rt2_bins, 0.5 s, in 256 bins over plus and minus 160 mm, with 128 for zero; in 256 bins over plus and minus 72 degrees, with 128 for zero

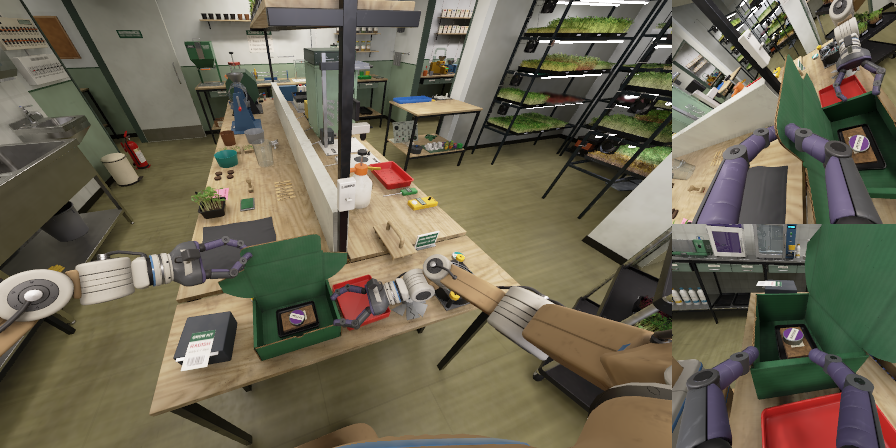R 409 -122 975, 17 93 -34, 98 -18 0, 59, tips 0 -38 146, 0 37 147. L 510 78 1168, 36 -86 -36, -83 -11 -55, 0, tips 0 8 145, 0 -6 146. Base. Camera 97 -25 1572, 73 -22 -65, -29 -96 0

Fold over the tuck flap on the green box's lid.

0 128 128 128 128 128 128 136 128 128 128 128 128 128 120 128 127 128 106 128 255 128 128 128 128 128 128 128 128 128
